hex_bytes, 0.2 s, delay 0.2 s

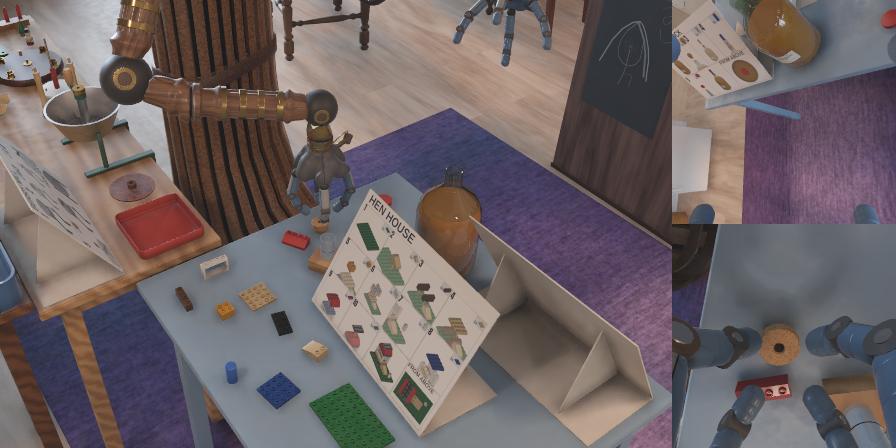R -34 1179 1442, 0 100 -1, 15 -1 -99, 54, tips 0 -37 179, 37 0 179, 0 37 179, -37 0 179. L 410 875 1721, -22 61 -76, -93 11 35, 195, tips 0 110 179, 110 0 179, 0 -110 179, -110 0 179. Base. Camera 1257, 0 65 76, 100 0 0

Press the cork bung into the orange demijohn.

807803806800800800B84800800800800800800800800800800800800800800800800800800000800800800800800800800800800800800800800800800
